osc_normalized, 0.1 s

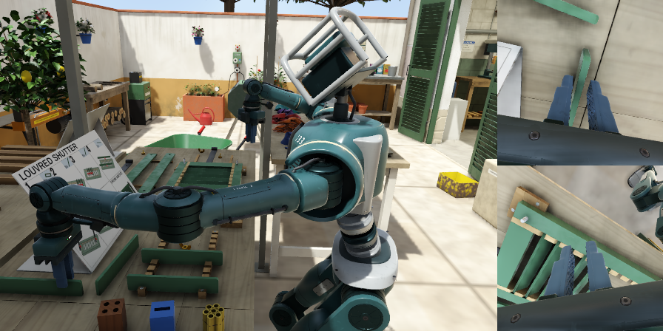R 377 -378 187, 0 0 -100, -87 50 0, 16. L 580 425 48, 0 1 -100, -25 97 1, 18. Base. Camera 9 951 569, 25 -91 -34, -96 -28 3

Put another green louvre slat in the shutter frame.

[0.000, 0.000, 0.000, 0.000, 0.000, 0.000, 0.71, 0.002, 0.002, -0.005, 0.000, 0.000, 0.000, 0.67, 0.000, 0.000, 0.000]
